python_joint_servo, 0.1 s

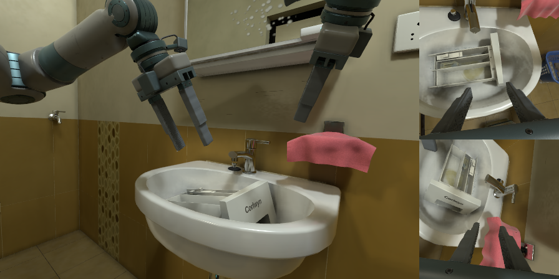R joints 93 28 -85 108 -115 68 -14, 690 9 337, 53 36 -76, 81 5 59, 42. L joints 67 53 -59 133 68 -88 74, 554 201 257, 41 -24 -88, -5 -97 24, 72. Torso joints 662. Camera 235 -76 299, 81 58 -9, 59 -81 4
right.servo_j([1.631, 0.487, -1.483, 1.892, -2.015, 1.188, -0.248])
right.gripper.move(0.042)
left.servo_j([1.171, 0.920, -1.029, 2.322, 1.187, -1.538, 1.284])
left.gripper.move(0.072)
torso.move(0.662)

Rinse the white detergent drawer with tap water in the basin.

left.servo_j([1.175, 0.922, -1.026, 2.322, 1.197, -1.542, 1.284])
